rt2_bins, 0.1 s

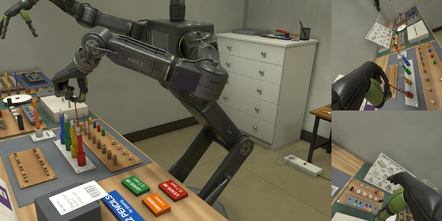R 606 -232 356, 0 0 -100, 100 0 0, 96, tips 15 -12 123, 21 106 124, 4 106 125, -13 107 122, -28 104 102. L 501 254 207, 4 -6 -100, -62 78 -8, 0, tips 17 -36 106, 19 -51 108, 7 -44 71, -10 -40 62, -21 -39 56. Base. Camera 629 1128 505, -41 -84 -36, -90 44 0

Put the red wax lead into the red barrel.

0 128 128 128 128 128 128 0 128 128 128 128 128 128 128 128 128 128 128 128 128 128 128 129 127 128 128 128 128 254 128 128 128 128 128 128 128 128 128 128 128 128 128 128 128 128 128 128
